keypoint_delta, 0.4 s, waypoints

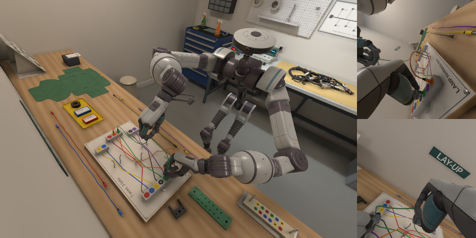R -64 520 448, -10 99 -10, -67 -14 -72, 0, tips 23 50 134, 28 64 135, 9 55 78. L 28 699 380, -59 76 -27, 69 31 -65, 0, tips 17 -50 152, 25 -71 156, 9 -55 84. Base. Camera 777, 7 67 74, 99 -11 0

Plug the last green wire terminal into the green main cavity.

R499501498503501504497500498t505523485i505480486m500500500 L499495499510505493494499508t505513502i498490499m500500508 B500500500
